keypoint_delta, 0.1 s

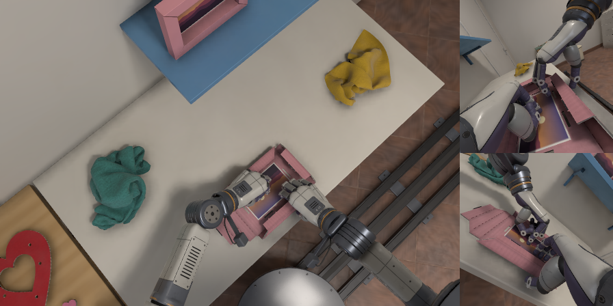R 166 1009 115, -14 98 16, -64 -21 74, 48, tips 15 14 124, 21 77 125, 4 77 125, -12 77 121, -27 79 109. L 98 1023 147, 42 90 7, -65 36 -67, 0, tips 21 -44 80, 17 -48 125, 6 -44 74, -10 -40 66, -23 -39 60. Base. Camera 1816, 0 97 24, 100 0 0

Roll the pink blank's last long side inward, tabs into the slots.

R500501501497498505502500498t500502500i500500500m500500500r500500500l500500500 L499514499497502495497502495t500500500i500501499m500500500r500500500l500500501 B500500500
